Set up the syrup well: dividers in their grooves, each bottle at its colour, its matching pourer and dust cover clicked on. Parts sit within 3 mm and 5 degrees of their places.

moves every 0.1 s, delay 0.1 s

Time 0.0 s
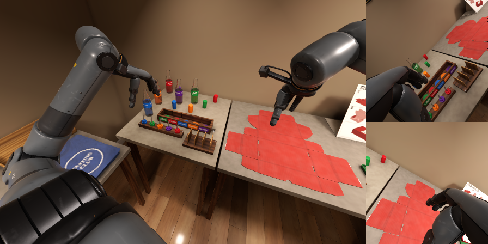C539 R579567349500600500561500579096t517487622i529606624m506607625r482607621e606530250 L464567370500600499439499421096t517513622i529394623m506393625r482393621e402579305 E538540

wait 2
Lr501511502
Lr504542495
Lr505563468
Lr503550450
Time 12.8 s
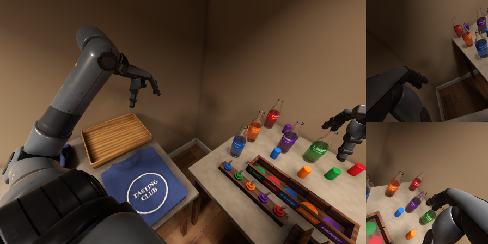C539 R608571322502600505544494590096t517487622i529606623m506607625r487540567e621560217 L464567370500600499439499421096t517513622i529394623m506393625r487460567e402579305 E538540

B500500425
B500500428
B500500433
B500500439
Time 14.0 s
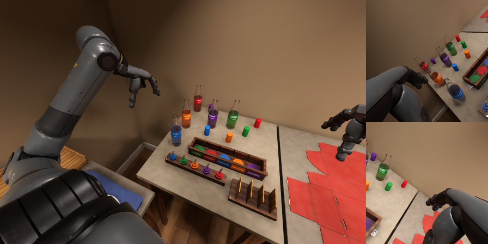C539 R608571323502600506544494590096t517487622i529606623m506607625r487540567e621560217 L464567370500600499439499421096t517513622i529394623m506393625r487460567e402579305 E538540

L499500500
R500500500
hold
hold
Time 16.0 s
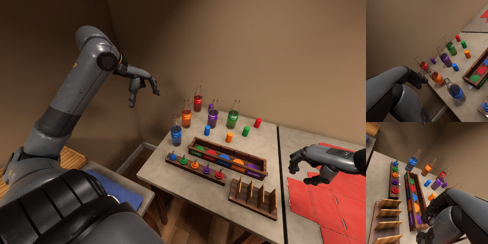C539 R588598310497600506446493584020t517526623i525561625m506562624r487540567e620572202 L464567370500600499439499421096t517513622i529394623m506393625r487460567e402579305 E538540

R491521493499481500500t499504500i500502500m500501500
R492522494500481500500t500502500i500501500m500501500
R492522495500481500500t501514496i499493498m500494497r500500498
R493522496500481500500t500502500i500499500m500499500r500500501
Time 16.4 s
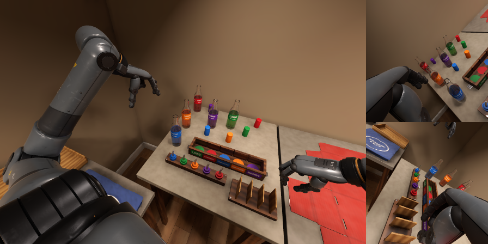C539 R584607307495600504424494565011t517533622i525560624m506560623r487540565e618576205 L464567370500600499439499421096t517513622i529394623m506393625r487460567e402579305 E538540

R495522497500481500500t499497501i500503501m500503501
R497523498500482500500t499494502
R498522499500487500500
R499519499500493500500i500501500
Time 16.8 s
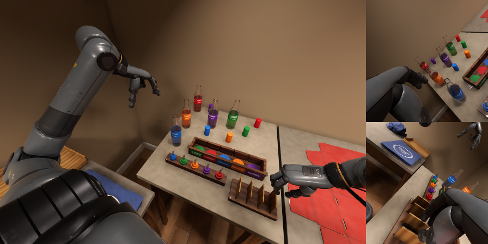C539 R583617306494600503410494543016t517531623i525562625m506563624r487540567e617580209 L464567370500600499439499421096t517513622i529394623m506393625r487460567e402579305 E538540

R500511499
hold
R500500500
hold
hold
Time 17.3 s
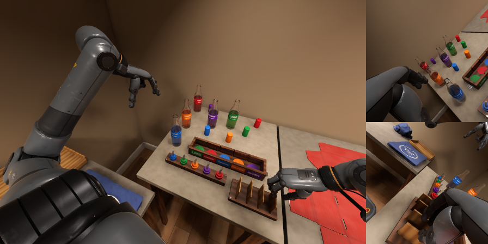C539 R583620306494600503409494541017t516530623i525563625m506563624r487540567e616581210 L464567370500600499439499421096t517513622i529394623m506393625r487460567e402579305 E538540

R502506500
R503513500
R502518500
R501520500
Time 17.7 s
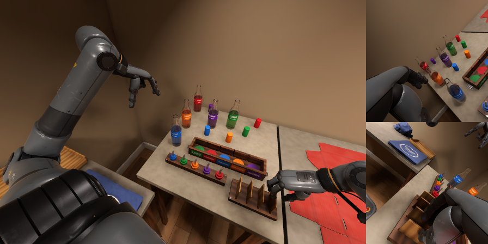C539 R584625306494600502409494541017t516530623i525563625m506563624r487540567e615583210 L464567370500600499439499421096t517513622i529394623m506393625r487460567e402579305 E538540

R501516500
R501511500
R500506499
hold
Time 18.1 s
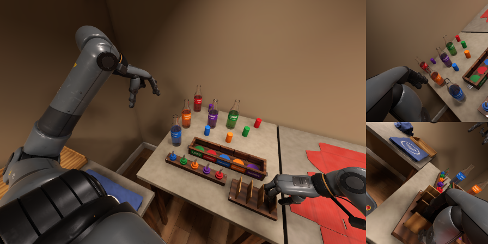C539 R584631306494600502409494541017t516530623i525563625m506563624r487540567e614585209 L464567370500600499439499421096t517513622i529394623m506393625r487460567e402579305 E538540

hold
Rt500503500i500497500m500498500
Rt500505500i500495500m500496500
Ri499495500m500495500
Rt500504500i499494500m500495500
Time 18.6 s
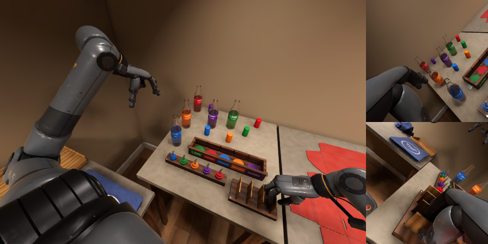C539 R584631306494600502409494541010t517534623i525559625m506560624r487540567e614585209 L464567370500600499439499421096t517513622i529394623m506393625r487460567e402579305 E538540

Rt500504500i499494500m500495500
Rt500504500i499494500m500495500
Rt500502500i500498499m500495500
Rt501505498i500496498m500498499
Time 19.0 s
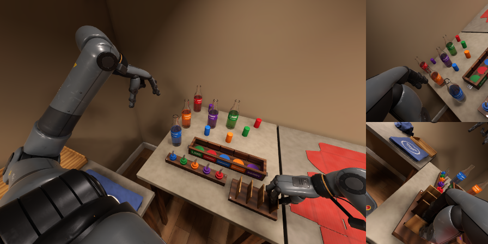C539 R584631306494600503409494541002t516536624i524554626m506555625r487540567e614585209 L464567370500600499439499421096t517513622i529394623m506393625r487460567e402579305 E538540

Rt502517494i499491496m500495496r500500497
Rt504526488i499486494m500490493
Rt504527488i499485494m500489494r500500497
Rm500489494r500500497
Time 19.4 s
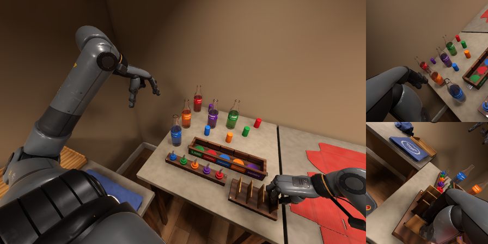C539 R584631306494600502409494541000t516538623i524553625m506554624r487540565e614585209 L464567370500600499439499421096t517513622i529394623m506393625r487460567e402579305 E538540

Rr500500497
Ri499485493r500500497
Rr500500497
R500498500
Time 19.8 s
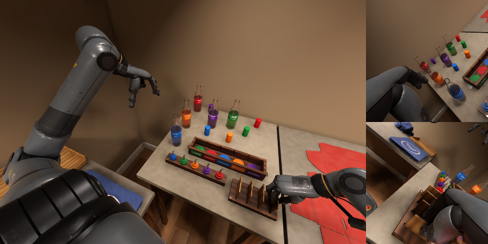C539 R584631306494600502409494541000t516539623i524553625m506554624r487540560e614585209 L464567370500600499439499421096t517513622i529394623m506393625r487460567e402579305 E538540

R500490500r500501498e504492501
R500481500e505489502
R499470502
R497462504r500501498
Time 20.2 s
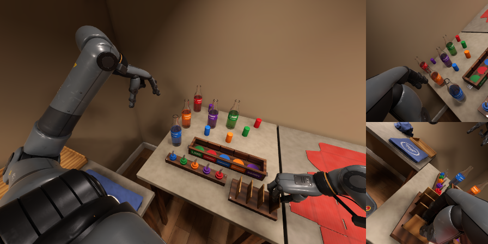C539 R584627306494600502409494541000t516539623i524553625m506554624r487541558e616583209 L464567370500600499439499421096t517513622i529394623m506393625r487460567e402579305 E538540

R490459512
R482462521
R474469530
R469479535
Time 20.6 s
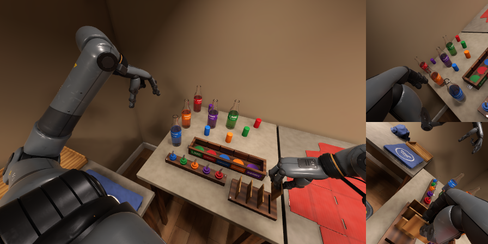C539 R579610311494600503409494541000t516539623i524553625m506554624r487542556e617578217 L464567370500600499439500421096t517513622i529394623m506393625r487460567e402579305 E538540

R467488538
R466493539
R465498540
R465502540
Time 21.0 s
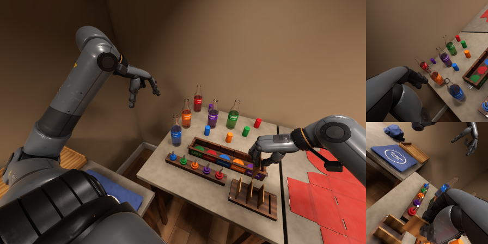C539 R563603330494600502409494541000t516539623i524553625m506554624r487542556e609576240 L464567370500600499439499421096t517513622i529394623m506393625r487460567e402579305 E538540

R466504539
R466505539e474491538
R466506540
R466507540501500500500
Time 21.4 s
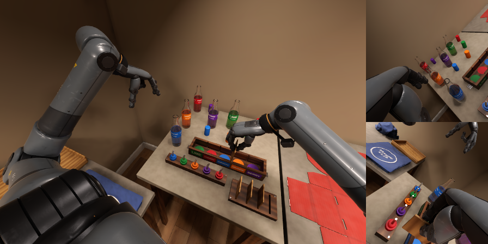C539 R547605347494600501409494541000t516539623i524553625m506554624r487542556e597572257 L464567370500600499439499421096t517513622i529394623m506393625r487460567e402579305 E538540

R466508539
R467510538
R472512532
R479514524
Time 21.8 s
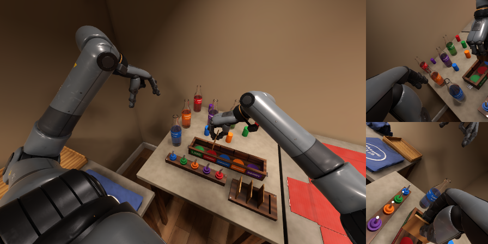C539 R532608364494600501409494541000t516539623i524553625m506554624r487542556e577567271 L464567370500600499439499421096t517513622i529394623m506393625r487460567e402579305 E538540

R489515514
R498515505
R502510501
hold
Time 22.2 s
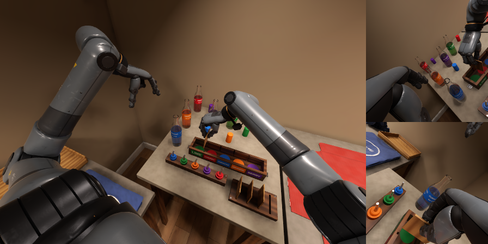C539 R528615369494600502409494541000t516539623i524553625m506554624r487542556e570567274 L464567370500600499439499421096t517513622i529394623m506393625r487460567e402579305 E538540

hold
hold
R500505500498500498500
R501509500496501497500e489491507
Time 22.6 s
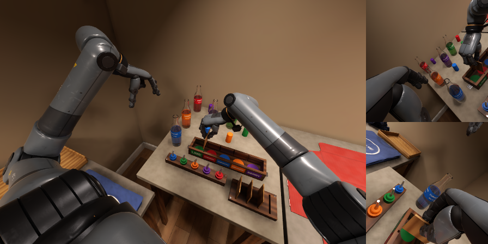C539 R528615369495600502409494541000t516539623i524553625m506554624r487542556e569567274 L464567370500600499439499421096t517513622i529394623m506393625r487460567e402579305 E538540

R500507500497501498500e494491504
R500504500e499495502
R500504500e499497501
R501503500e499497502
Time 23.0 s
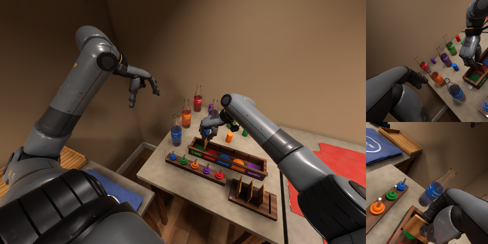C539 R528618369497600498409498542000t516539623i524553625m506554624r487542556e568564275 L464567370500600499439499421096t517513622i529394623m506393625r487460567e402579305 E538540

R500503499e501498501
R500503499e501498502
R500505500e499498501
R500506500e498500501
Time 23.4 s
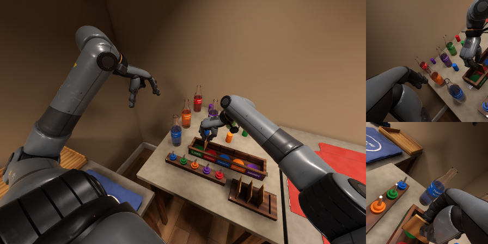C539 R528620369497600498409498542000t516539623i524553625m506554624r487542556e567563276 L464567370500600499439499421096t517513622i529394623m506393625r487460567e402579305 E538540

Re499500501
R500504499
hold
hold
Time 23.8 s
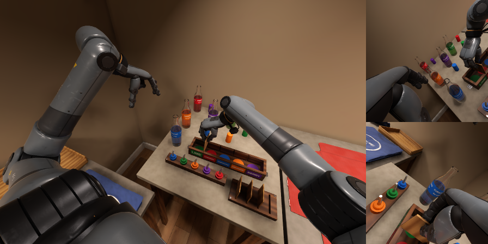C539 R528620369497600499409498542000t516539623i524553624m506554624r487542556e567562276 L464567370500600499439500421096t517513622i529394623m506393625r487460567e402579305 E538540

R500499499
R500494499
R501491500e504491502
R501489500
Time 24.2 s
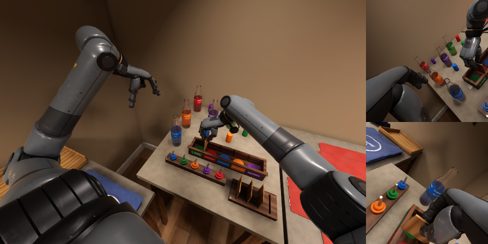C539 R528619369497600498409498542000t516539623i524553624m506554624r487542556e568562276 L464567370500600499439499421096t517513622i529394623m506393625r487460567e402579305 E538540

R500493500
hold
hold
hold
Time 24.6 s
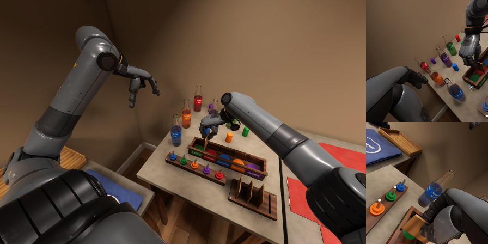C539 R528616369497600498409498542000t516539623i524553624m506554624r487542556e569560276 L464567370500600499439499421096t517513622i529394623m506393625r487460567e402579305 E538540

R501501499502501500500
R501503498503502500500
R501504498
R500503500501500500500t505526488m500489495r500501500
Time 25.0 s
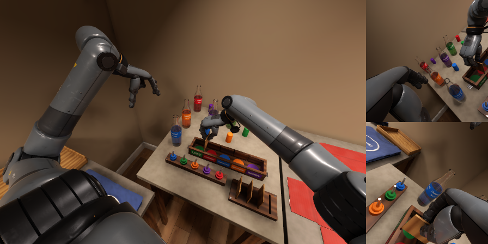C539 R529618369497600501410497544000t516539623i524553624m506554624r487542556e573561274 L464567370500600499439499421096t517513622i529394623m506393625r487460567e402579305 E538540

R499504500
R499504500
R500503500
R501503499
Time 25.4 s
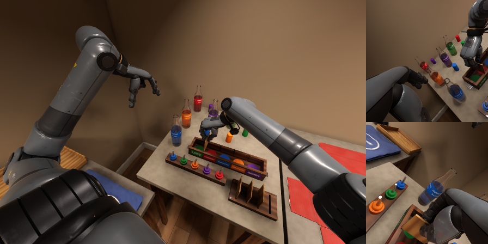C539 R528619369497600501410497543000t516539623i524553624m506554624r486543556e572562274 L464567370500600499439499421096t517513622i529394623m506393625r487460567e402579305 E538540

R501505499
R500506500
hold
hold
